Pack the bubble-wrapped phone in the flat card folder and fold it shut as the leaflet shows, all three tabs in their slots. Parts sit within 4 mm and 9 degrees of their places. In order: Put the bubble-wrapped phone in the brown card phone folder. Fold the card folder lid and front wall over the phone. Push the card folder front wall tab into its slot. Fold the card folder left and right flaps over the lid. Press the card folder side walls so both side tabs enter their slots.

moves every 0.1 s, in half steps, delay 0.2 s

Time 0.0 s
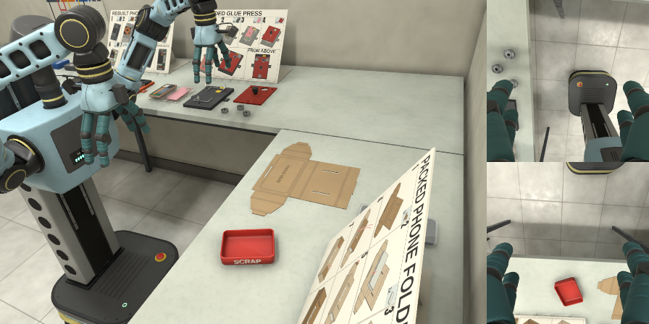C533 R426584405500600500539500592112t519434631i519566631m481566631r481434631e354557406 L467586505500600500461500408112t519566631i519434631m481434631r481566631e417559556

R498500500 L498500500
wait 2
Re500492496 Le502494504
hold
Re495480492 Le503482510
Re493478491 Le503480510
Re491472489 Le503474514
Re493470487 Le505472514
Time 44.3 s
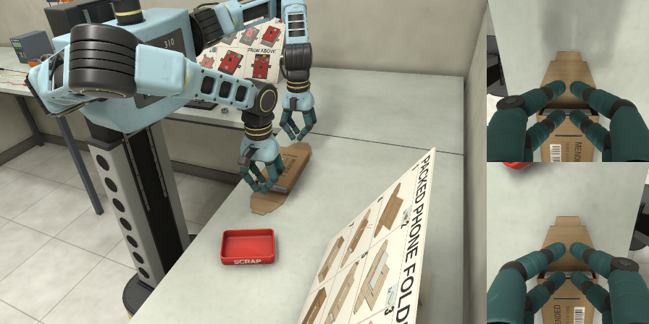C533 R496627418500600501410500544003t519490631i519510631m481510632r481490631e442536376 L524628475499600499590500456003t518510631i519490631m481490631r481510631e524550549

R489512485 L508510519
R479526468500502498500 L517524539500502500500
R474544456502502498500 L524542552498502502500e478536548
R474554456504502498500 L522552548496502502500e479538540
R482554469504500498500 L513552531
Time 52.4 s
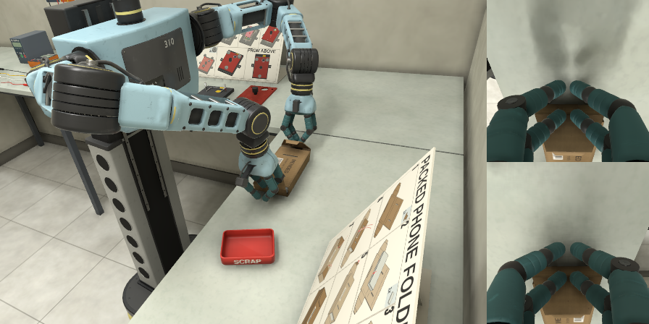C533 R497633419511597522411500545004t519490631i519510631m481510631r481491631e437545367 L524632475488597478589501455003t518510631i519490631m481490631r481511632e519558558

R507506515548500476500 L493506483452500522500r500499500
R505516508535500481500 L497514488465498517500
R502512502523500488500 L500512496479498510500
R498506500 L498504500488498505500
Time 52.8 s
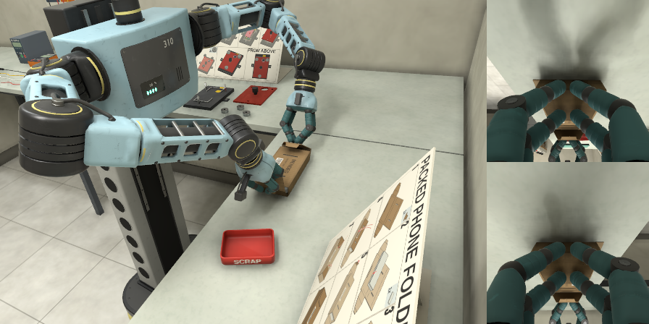C533 R499631423525582551410500544004t519490631i519510631m481510631r481490631e423558358 L522631471474582449589500455003t518510631i519490631m481490631r481510631e512561567

Lr500501500
hold
hold
hold
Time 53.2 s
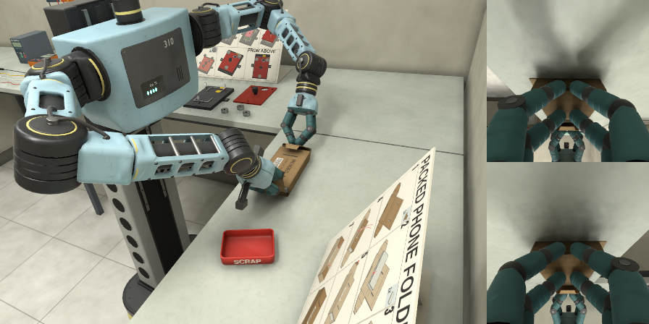C533 R499632423527579555410500544004t519490631i519510631m481510631r481490631e422560358 L522631471473579444590500456003t518510631i519490631m481490631r481510631e511562568

R500504504 L494504494
R501508508 L491508489r500501500
R503508512 L491508487
R503504512e517494507 L491504487
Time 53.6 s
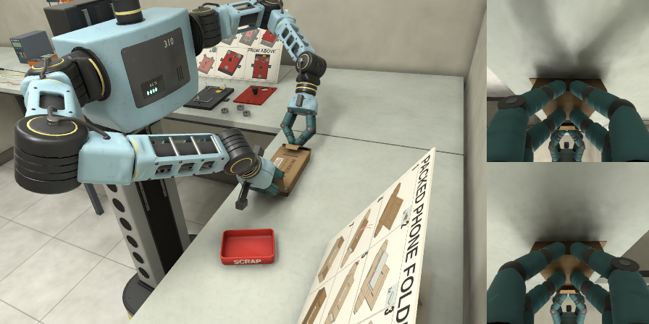C533 R499632424527579555410500545004t519490631i519510631m481510631r481490631e422561358 L522632470473579445590500456003t518510631i519490631m481490631r481510631e511562568

R503502512e512494505 L493502491
L493502493
R501502508m500501500 L496502494502502498500
R500502506496500500500 L496502494504502498500
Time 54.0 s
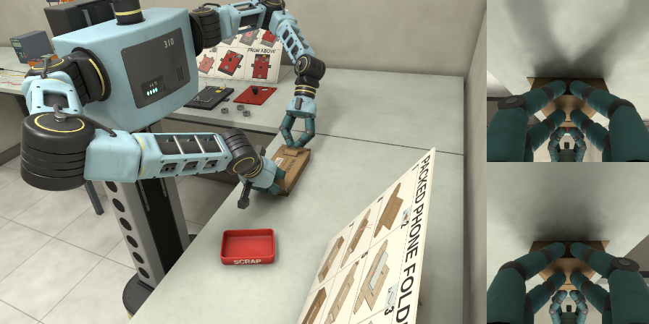C533 R500633426527579555410500544004t519490631i519510631m481510631r481490631e424560359 L521633468473579445590500456003t518510631i519490631m481490631r481510631e512562567

R503500508494500502500 L493498493508500497500e515490487
R503496508490500505500 L493494491510498495500t500501500
R503494510490500505500 L493492489508500495500
R503494512 L493494487506500496500
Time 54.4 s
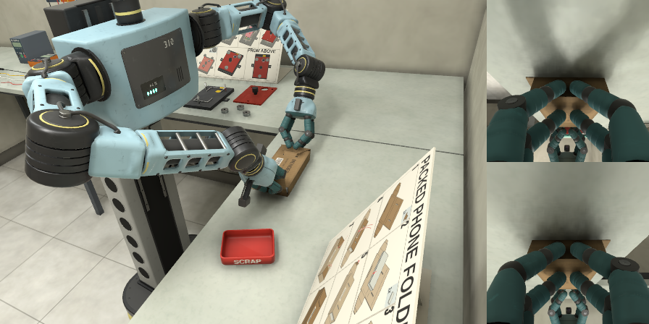C533 R500633426526581553410500545004t519490631i519510631m481510631r481491631e426558360 L520633468474581447590500456003t519510631i519490631m481490631r481510631e514561565

R503496512494500502500 L493496489506500498500t500500499
R503496512r500499501 L493496493506500498500
R501498508496500500500r500499500 Li500499500
L496498496
